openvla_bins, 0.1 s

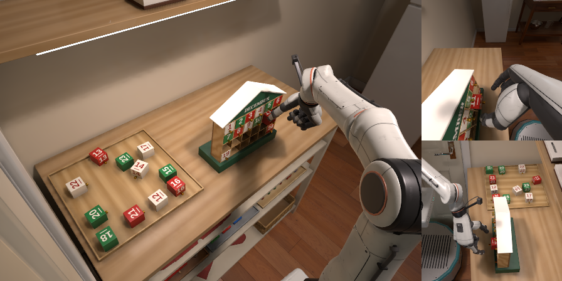R 261 -86 1031, -51 34 79, 83 -2 55, 51, tips 21 16 176, 21 117 178, 9 61 101, -15 58 87, -31 55 79. Base. Camera 852, 6 -71 -71

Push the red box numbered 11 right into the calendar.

130 123 124 111 124 150 113 128 128 128 128 128 128 128 128 128 128 127 130 128 128 128 128 128 128
